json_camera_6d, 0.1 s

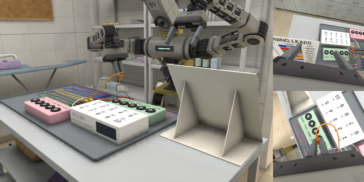R -72 -72 1048, 27 95 -14, -83 16 -54, 11. L 157 -177 845, -46 87 -17, -64 -19 75, 110. Base. Camera 388, -2 -97 -26
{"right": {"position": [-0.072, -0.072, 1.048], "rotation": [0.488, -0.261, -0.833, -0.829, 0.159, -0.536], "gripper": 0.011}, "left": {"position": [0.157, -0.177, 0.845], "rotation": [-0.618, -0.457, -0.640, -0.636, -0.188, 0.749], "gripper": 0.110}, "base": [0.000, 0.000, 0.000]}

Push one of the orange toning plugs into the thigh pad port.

{"right": {"position": [-0.033, -0.054, 1.013], "rotation": [0.413, -0.454, -0.790, -0.838, 0.151, -0.525], "gripper": 0.000}, "left": {"position": [0.157, -0.177, 0.845], "rotation": [-0.618, -0.457, -0.640, -0.636, -0.188, 0.749], "gripper": 0.110}, "base": [0.000, 0.000, 0.000]}
